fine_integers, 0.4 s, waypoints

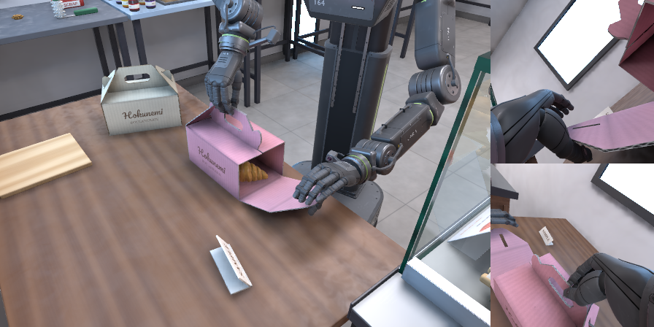R 634 -21 155, 0 14 -99, 100 -1 0, 0, tips 12 34 104, 16 46 105, 3 44 105, -11 40 102, -23 42 92. L 718 206 61, 81 -22 -55, -53 14 -84, 66, tips 12 0 104, 17 -79 105, 3 -79 105, -10 -79 103, -23 -80 90. Base. Camera 1209 402 539, -66 -45 -60, -56 83 -1
63389,-2053,15477,-21592,-21353,-1529,0,1210,3385,10424,1566,4597,10488,284,4390,10493,-1050,4041,10182,-2332,4239,9161,71782,20576,6145,-14337,18622,-10056,6618,1182,3,10421,1725,-7873,10507,324,-7876,10494,-1028,-7887,10262,-2288,-7998,8981,0,0,0

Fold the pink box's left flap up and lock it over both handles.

63396,-1988,15210,-21557,-21359,-1517,0,1347,5409,9521,1667,2877,9638,312,4143,10395,-991,3947,10144,-2338,4233,9161,70994,17130,12339,-13379,21266,-9812,6625,1382,3,10521,1730,-7869,10471,330,-7816,10502,-1037,-7857,10237,-2288,-8012,9005,-1,5,0
